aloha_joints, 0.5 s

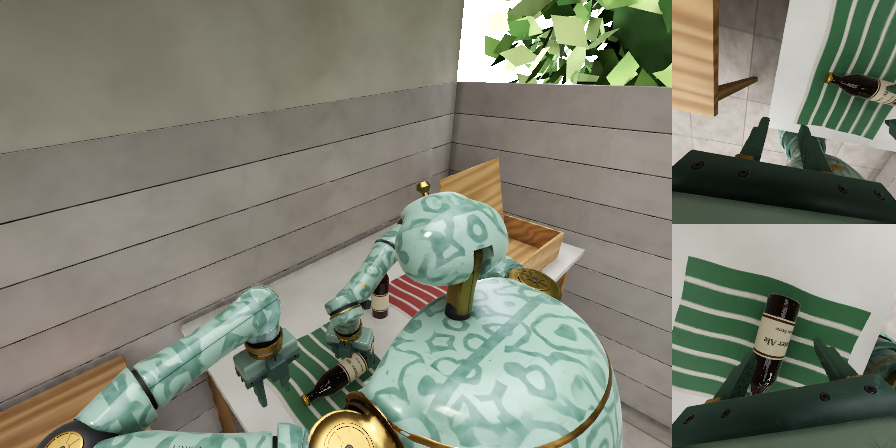R joints 107 10 -108 114 -126 103 -48, 385 -40 100, 12 -22 -97, -87 -50 0, 80. L joints 116 59 -90 139 144 -113 118, 335 214 229, 0 0 -100, 1 -100 0, 40. Torso joints 283. Base. Camera -129 394 827, 71 -55 -44, -63 -77 -5
[2.026, 1.023, -1.567, 2.422, 2.507, -1.981, 2.065, 0.37, 1.874, 0.170, -1.893, 1.985, -2.200, 1.794, -0.844, 0.72, 0.283, 0.000, 0.000, 0.000]

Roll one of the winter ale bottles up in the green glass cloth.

[1.838, 0.800, -1.642, 2.467, 2.183, -1.825, 2.245, 0.37, 1.916, 0.387, -1.891, 2.267, -2.175, 1.634, -1.235, 0.72, 0.282, 0.000, 0.000, 0.000]
